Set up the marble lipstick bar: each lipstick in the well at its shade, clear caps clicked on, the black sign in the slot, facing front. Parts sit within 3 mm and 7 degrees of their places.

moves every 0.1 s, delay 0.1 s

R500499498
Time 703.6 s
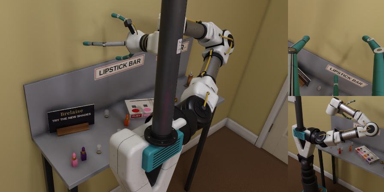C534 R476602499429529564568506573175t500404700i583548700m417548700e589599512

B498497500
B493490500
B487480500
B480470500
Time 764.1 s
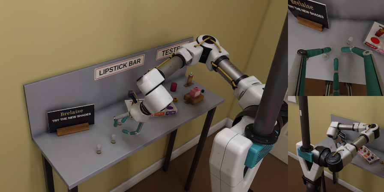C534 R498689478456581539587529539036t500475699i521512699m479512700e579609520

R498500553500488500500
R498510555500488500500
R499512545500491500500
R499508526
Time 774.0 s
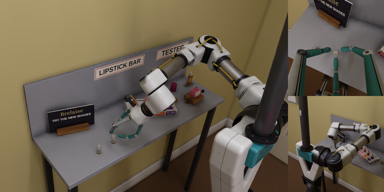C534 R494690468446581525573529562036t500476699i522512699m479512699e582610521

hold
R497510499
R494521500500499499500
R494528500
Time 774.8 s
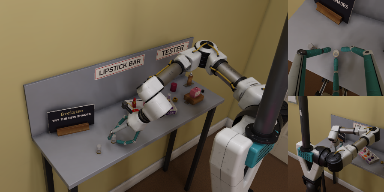C534 R492700469447581524572529563036t500476699i522512699m479512699e580616521

Rt500502500i498499500m501499500
Rt500504500i496498500m503498500
Ri496498500
Rt500504500i496498500m503498500
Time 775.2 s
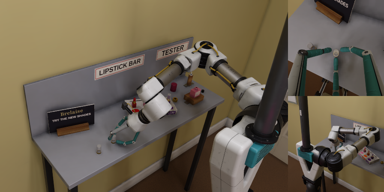C534 R492700469447581524572529563030t500479699i519510699m481511699e580617521

Rt500504500i496498500m503498500
Rt500504500i496498500m503498500
Rt500504500i496498500m503499500
Rt500504500i496498500m503499500
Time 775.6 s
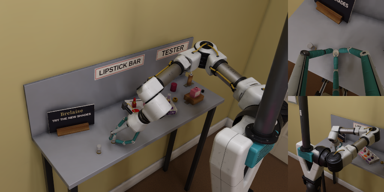C534 R492700469447581524572529563021t500483699i514508699m485508699e580617521

Rt500499500i500501500m503498500
Rt500502499i496497498m503498499
Rt500507497i490494496m508496497
Rt500510497i487492495m510494496
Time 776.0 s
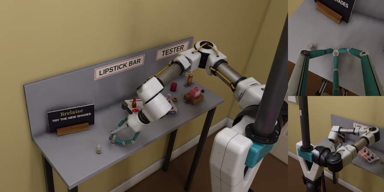C534 R492700469447581524572529563018t500484699i513508699m486508699e580617521

Ri489493496
hold
Ri490492496
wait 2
R503485505499501499500
R507471513499503499500
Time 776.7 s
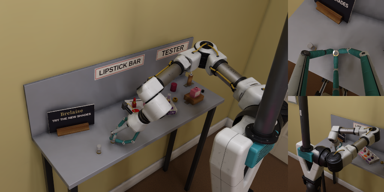C534 R492700469447581524572529563016t500485699i512508699m487507698e580617521

R515461529498506498500e535476514
R523461544498508497500
R529464556498509496500
R532469562498509495500i490491496m509495497
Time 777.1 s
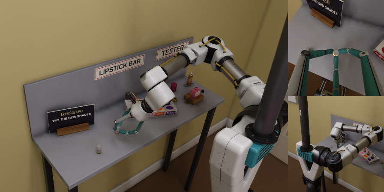C534 R496690477450583525576529558016t500485699i512508699m487507698e589610525

R533473564498509495500
R533475565498509495500
R534479566497510495500
R534481566498510496500e559500508
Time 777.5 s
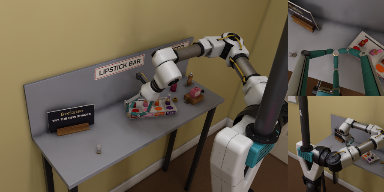C534 R508681498457586528583526549016t500485699i512507699m488507698e610608531

R534485566498510496500
R532488562498509496500
R526495551498508496500
R519501537499506497500
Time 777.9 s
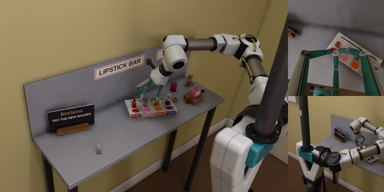C534 R520676520464588529589524539016t500485699i512507699m488507698e628608533

R511503521
hold
hold
hold
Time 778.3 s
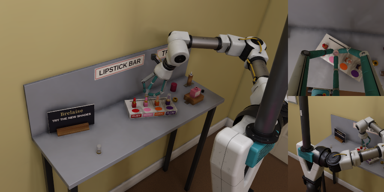C534 R525677530467590530591522534016t500485699i512507699m488507698e634610533

Ri490491496
hold
R500500498t500515495i482486492m517490493
R500503499499501502500t500524490i471480485m528484486
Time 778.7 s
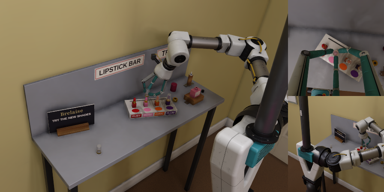C534 R525677530468590530591522534016t500485699i513506699m488507698e634610533

R500507499t500525490i469480484m529483485
R500510499i468480483
R500513498500500501500m527482486
R500515498
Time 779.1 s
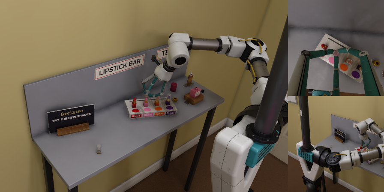C534 R525679530466589529591524533013t500487698i512506699m490507698e635612533

R500516499
R500515499e503505501
R500514498
R500511498
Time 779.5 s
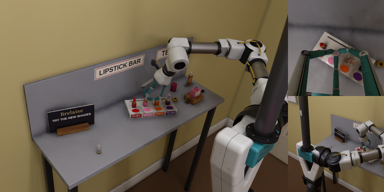C534 R525685530466589529591524533013t500487698i512506699m489507698e635614533

R500510498
R500509499
R500512499
R500514499
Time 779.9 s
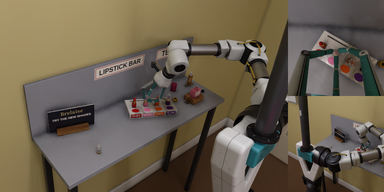C534 R525687530465589530591524533013t500486698i513505699m490506697e635614533

R501514499i466482483m525482488
Rt500525490i465485483m527484487
hold
R500511500
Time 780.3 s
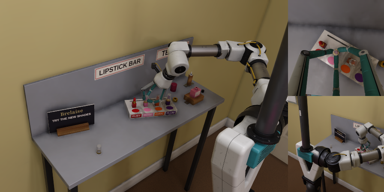C534 R526688530465589530591525533013t500486698i515503699m492506695e635615534

hold
hold
hold
R500513500t500526489i462485482m526483487
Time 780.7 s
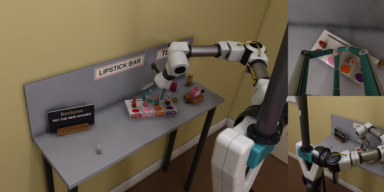C534 R526688530465589530591525533013t500486698i516502699m493506695e635615534

R501515500t500527489i461484481m527482487
R501515500
hold
Ri459486481
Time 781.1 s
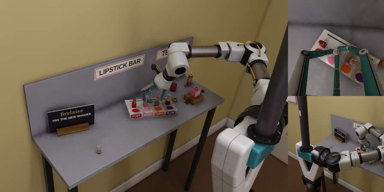C534 R526689529465589530591525533013t500487697i518500699m495506694e635616534

R500513501
hold
hold
hold
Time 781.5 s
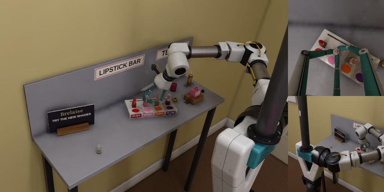C534 R526689529465589530591525533013t500487697i519499699m496506693e635616534

R499507502t500515495i476492492m513490495
R499503502t500501500i497500500m501499500
R499499503t500499500i500501500m499500501
R499496502t500498500i499502499m497500501
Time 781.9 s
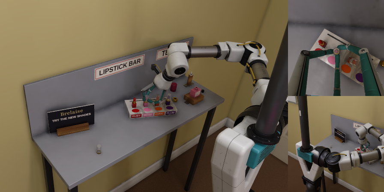C534 R526689529465589530591524533015t500486697i522499699m497507693e635616534

R499493501i499502499m497500501
R499491500
R499489499
R499488498i499500500
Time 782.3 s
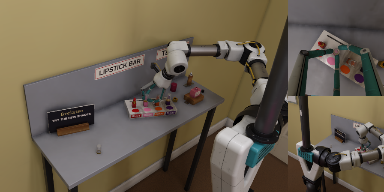C534 R525688531466589529591524533018t500484697i522501699m494507694e635615534

R500486498
R500484498t500498502i496509501m488503506
R500481498500500499500t500500502
R500480498498500497500t500501501
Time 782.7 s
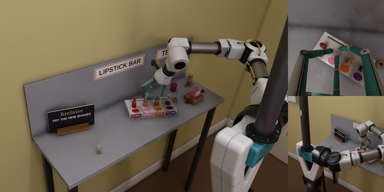C534 R525683530466589530591524533022t500483699i519507700m487509698e635614533

R498484500492500490500t500504501e485491499
R495490503486500483500t500504500e469492499
R493495504484500480500t500505500e463495499
R493499503485500482500t500506500e462497498
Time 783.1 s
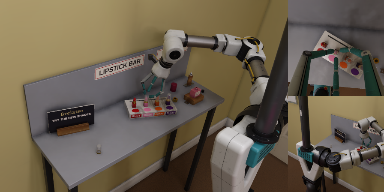C534 R525679531477595520594516531022t500488700i517510700m482510700e631611533

R496499501490500488500t500505500e477501499
Rt500505500e487500499
Rt500501499i498499499m502499499
Rt500504498i493496498m507496498
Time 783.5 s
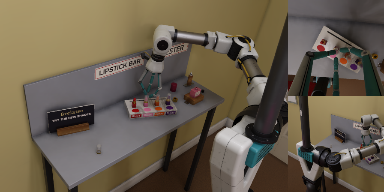C534 R525680531490599509595507530018t500495700i517510700m482510700e621610533

Rt500502500i498499500m502499500
Rt500502501i497498501m503498501
Rt500501501i498499501m502499501
Ri496498500m504498500
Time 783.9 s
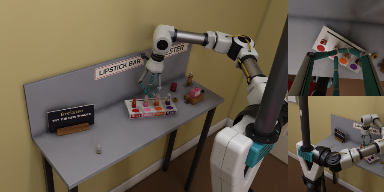C534 R525680531490599509595507530009t500497699i513508700m487508700e621610533

Ri495497500m504497500
R500501498m504497500
R500504498i496497500m504497500
R500507498i495497500m505498500
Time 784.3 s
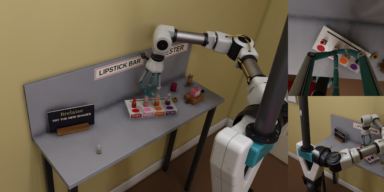C534 R525680531490599509595507530002t500497699i508505700m491505700e621610533

R501509498i495497500m505497500
R501511498i495497499m505497500
R501514498t500505498i494497497m504498498
R501518499t500506498i492497497m505498498
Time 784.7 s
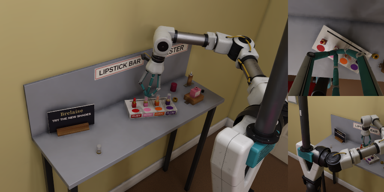C534 R525681530489599509595507530000t500496700i508503700m494503699e621610533

R501521499
R501521499
R501521499
hold
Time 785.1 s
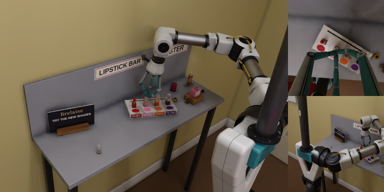C534 R525682530489599510595508530000t500497699i508504699m494504698e621611533

hold
R500514501t500502499i494497498m503497499
R499507501t500493500i502501500m496502501
R499501501t500482501i510506501m488507502
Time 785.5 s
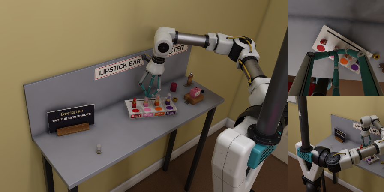C534 R525682530489599510595508530000t500497698i508504699m494504698e621611533

R499494501t500479501i513509501m485509502
R499488500t500482501i515510502m483510503
R499483496501499500500t500495500i507504500m484509503
R495479485502497503500i501500500m494503501
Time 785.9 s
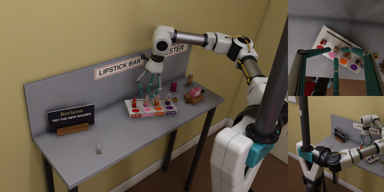C534 R525680531490599509595507530037t500474699i521513699m479512699e620611533

R488479471504495506500m501499500
R479487454505492509500m504498500
R472497439506490511500e484495497
R467506431507489512500e474496495
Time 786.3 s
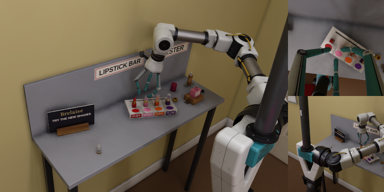C534 R520675522483598513592512536037t500475699i521512699m478513700e619608532

R465511427507489512500e468497494
R465515427506489511500e461497491
R465517427506490511500e456499489
R466518427506490511500e453501487
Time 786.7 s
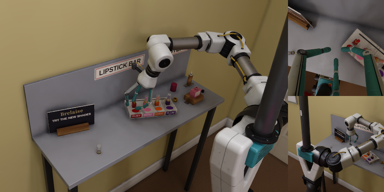C534 R507678499469593518585519549036t500475699i521512699m479512700e608606530

R466520427506490511500e447504482
R465519428505490511500e445505478
R465520428505490511500e443505473
R466519429505491510500
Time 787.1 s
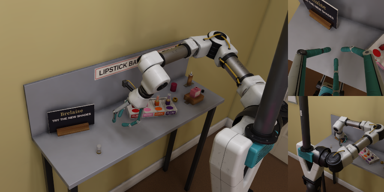C534 R494684476456587520576525559036t500475699i521512699m479512700e590606524

R468517432505491510500
R473513442504494507500
R479508456502496505500
R487503474501498503500
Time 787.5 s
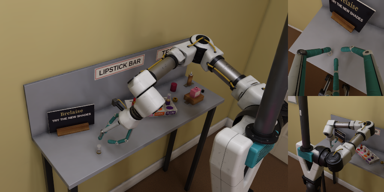C534 R482690455446582520568529567036t500475699i521512699m479512700e571608513

hold
R499500496
hold
hold
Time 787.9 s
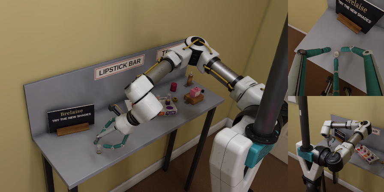C534 R480690451444580520567530568036t500475699i521512699m479512700e566608509

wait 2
R497511500
R495522501
R495528501
R497526500
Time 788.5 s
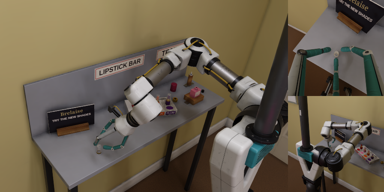C534 R479693451444580520567530568036t500475699i521512699m479512700e565611510

R499517499
R500509499
hold
Rt500502500i498499500m503498500
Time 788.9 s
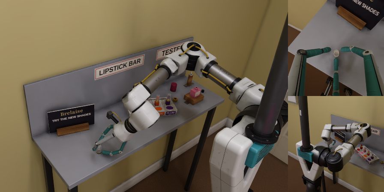C534 R479700452444580520567530568036t500475699i521512699m479512700e564615509

Rt500505500i496498500m505497500
Ri496498500m505497500
Rt500505500i496498500m505497500
Rt500505500i496498500m505497500
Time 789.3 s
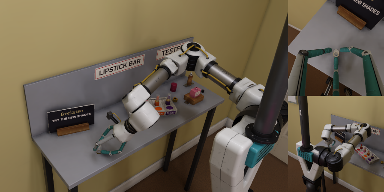C534 R479700452444580520567530568027t500480699i518510699m483510700e564615509

Rt500504500i496498500m505497500
Rt500505500i496498500m505497500
Rt500501500i498499500m503498499
Rt500505498i493495497m507496497
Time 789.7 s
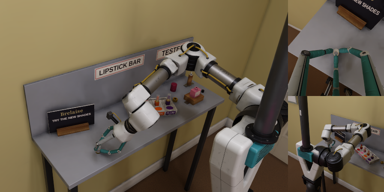C534 R479700452444580520567530568018t500484700i515509700m488507700e564615509

Rt500509496i487492494m512493494
Ri488493495
Rt500509497i489493496m510494496
Ri490492496
